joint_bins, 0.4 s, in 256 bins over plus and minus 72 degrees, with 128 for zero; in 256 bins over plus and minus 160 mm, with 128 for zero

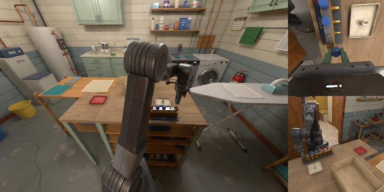R joints 51 30 72 0 78 63, 334 -441 984, -1 0 -100, 92 -40 -1, 27. Torso joints 357. Base. Camera -87 -32 1415, 76 -28 -58, -35 -94 0

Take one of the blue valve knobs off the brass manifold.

135 143 110 129 131 121 0 128 128 128 128
